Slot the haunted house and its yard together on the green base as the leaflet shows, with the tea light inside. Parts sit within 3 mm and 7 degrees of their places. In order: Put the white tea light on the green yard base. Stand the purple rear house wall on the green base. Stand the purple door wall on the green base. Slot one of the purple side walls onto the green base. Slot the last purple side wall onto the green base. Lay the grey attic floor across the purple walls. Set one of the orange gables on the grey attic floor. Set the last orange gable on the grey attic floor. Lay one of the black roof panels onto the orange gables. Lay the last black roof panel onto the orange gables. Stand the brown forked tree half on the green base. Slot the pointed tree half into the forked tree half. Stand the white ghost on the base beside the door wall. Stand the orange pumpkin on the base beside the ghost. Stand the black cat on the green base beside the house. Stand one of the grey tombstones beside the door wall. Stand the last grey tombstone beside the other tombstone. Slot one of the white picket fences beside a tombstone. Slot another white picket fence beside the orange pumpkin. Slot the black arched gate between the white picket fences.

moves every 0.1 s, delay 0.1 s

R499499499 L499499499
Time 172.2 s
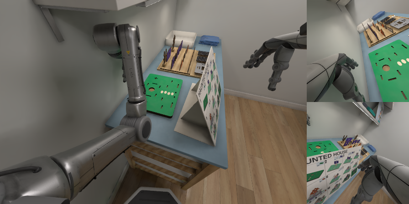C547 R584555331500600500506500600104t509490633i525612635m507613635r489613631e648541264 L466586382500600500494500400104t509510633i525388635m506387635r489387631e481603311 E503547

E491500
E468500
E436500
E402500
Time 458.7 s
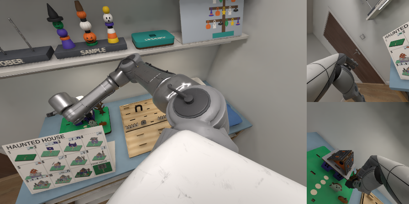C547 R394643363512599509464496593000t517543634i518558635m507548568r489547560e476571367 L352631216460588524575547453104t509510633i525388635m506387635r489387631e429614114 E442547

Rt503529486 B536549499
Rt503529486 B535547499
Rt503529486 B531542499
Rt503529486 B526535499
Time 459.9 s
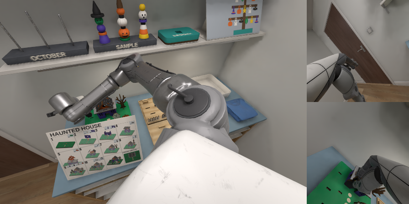C547 R395643363513599509464496593000t517543634i518558635m507548568r489547560e478571367 L353632217460589525575547453104t509510633i525388635m506387635r489387631e431613114 E442547

Rt503529486
Rt503529486
Rt503529486
Rt503529486
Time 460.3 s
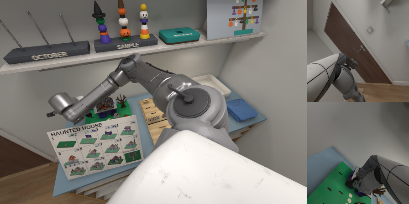C547 R395643364513599509464496593000t517543634i518558635m507548568r489547560e479571368 L353632217461589525575546453104t509510633i525388635m506387635r489387631e432613115 E442547

R494504505498500499500t503529486
R483511512495499498500t503529486
R476519521490498497500t503529486
R474526531486499496500t503529486
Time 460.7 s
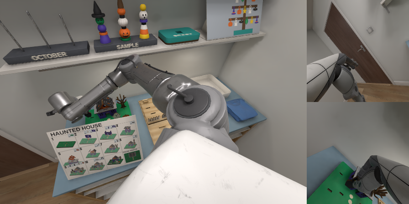C547 R392646366515599506464500593000t517543634i518558635m507548568r489547560e477572366 L353632217461589525575546453104t509510633i525388635m506387635r489387631e431613115 E442547

R478531538485500496500t503529486
R483533540486500497500t503529486
R489533533490500499500t503529486
R495530520t503529486
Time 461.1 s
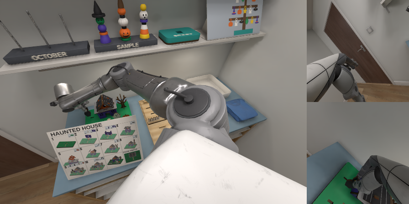C547 R383659380522596484464523591000t517543634i518558635m507548568r489547560e467577358 L353632217461589525575546453104t509510633i525388635m506387635r489387631e432613114 E442547

R499523510t503529486
R501513503t503529486
R501505500t503529486
Rt503529486
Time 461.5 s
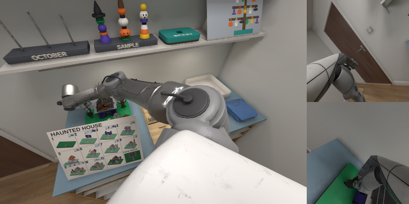C547 R381669385522596480464527590000t517543634i518558635m507548568r489547560e462584351 L353632217461589525575546453104t509510633i525388635m506387635r489387631e432613114 E442547

R501500500t503529486
Rt503529486
Rt503529486
Rt503529486
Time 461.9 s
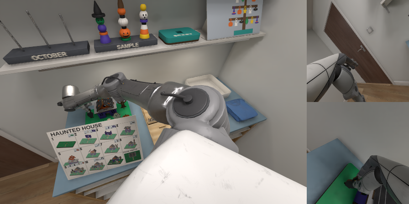C547 R381670385522596481464526590000t517543634i518558635m507548568r489547560e462584351 L353632217461589525575546453104t509510633i525388635m506387635r489387631e432613114 E442547

Rt503529486
Rt503529486
Rt503529486
R502498499t503529486e496497498
Rt503529486
Rt503529486
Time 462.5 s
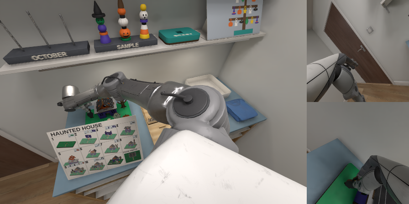C547 R380670385522596481464526590000t517543634i518558635m507548568r489547560e462584351 L353632217461589525575546453104t509510633i525388635m506387635r489387631e432614114 E442547

R503499500t503529486
Rt503529486
R502500500t503529486
R501504500t503529486
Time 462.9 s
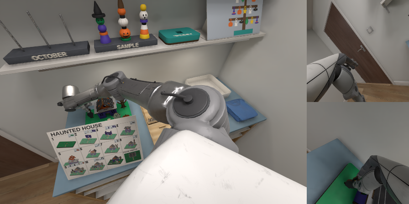C547 R381670385522596481464526590000t517543634i518558635m507548568r489547560e462583351 L353632217461589525575546453104t509510633i525388635m506387635r489387631e432614115 E442547

R501508501t503529486
R501508501t503529486
R501505502t503529486
R501501503501500501500t503529486
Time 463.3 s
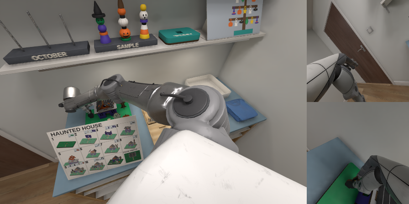C547 R380673386522596481464526590000t517543634i518558635m507548568r489547560e460585349 L353632217461589525575546453104t509510633i525388635m506387635r489387631e432614115 E442547

R501499501503500501500t503529486
R503498498508500502500t503529486
R504498495512500504500t503529486
R505499493513500505500t503529486
